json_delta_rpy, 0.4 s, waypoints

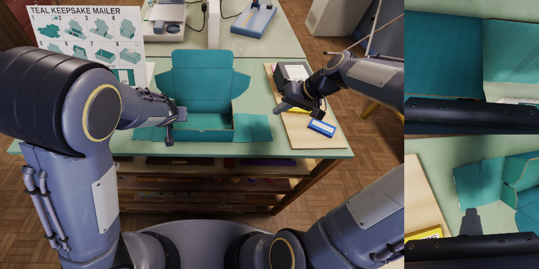R 492 -252 87, 23 40 -89, 1 91 42, 0. L 526 104 19, 60 -1 -80, 1 100 0, 2. Base. Head 0 54. Camera 44 -1 577, 58 0 -81, 0 -100 0

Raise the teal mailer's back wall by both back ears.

{"right": {"position": {"x": 2.2, "y": -17.4, "z": -36.2}, "rotation": {"roll": 5.9, "pitch": 1.1, "yaw": 0.6}}, "left": {"position": {"x": 2.0, "y": 3.1, "z": -2.3}, "rotation": {"roll": -10.5, "pitch": -0.6, "yaw": 0.0}, "grip": 0.00}, "base": {"forward": -0.1, "left": 0.0, "turn_left": 0.0}}
